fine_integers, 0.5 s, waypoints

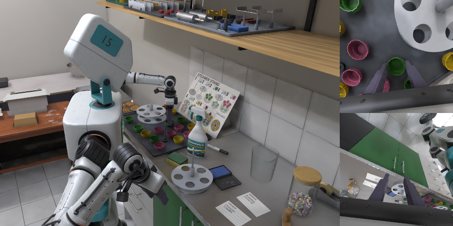R 263 -369 212, 34 37 -86, -73 68 0, 44. L 412 494 37, 0 0 -100, 18 98 0, 52. Base. Camera 197 -1117 878, 12 89 -43, 99 -12 2
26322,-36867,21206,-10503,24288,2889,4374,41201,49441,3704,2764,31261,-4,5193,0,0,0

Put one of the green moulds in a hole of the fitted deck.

26332,-36870,21196,-10502,24289,2890,4374,41299,48891,6204,2899,31277,-1,4442,0,-2,0
